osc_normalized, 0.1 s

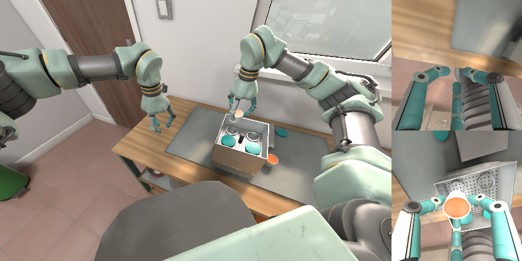R 458 -304 959, 1 1 -100, -99 -11 -1, 48, tips 0 -32 146, 28 15 146, -27 16 146. L 497 3 933, -1 0 -100, 2 -100 -1, 31, tips 0 23 146, 21 -12 147, -20 -12 146. Base. Camera 103 -25 1301, 66 -19 -73, -28 -96 0

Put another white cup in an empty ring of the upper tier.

[-0.006, 0.003, -0.087, -0.012, 0.005, -0.001, 0.53, 0.000, 0.000, 0.000, 0.000, 0.000, 0.000, -0.008, -0.005, 0.004, 0.000, 0.002, 0.000, 0.000, 0.000, 0.000, 0.57, 0.000, 0.000, 0.000, 0.000, 0.000, 0.000, 0.000, 0.000, 0.000, 0.000, 0.000, 0.000]
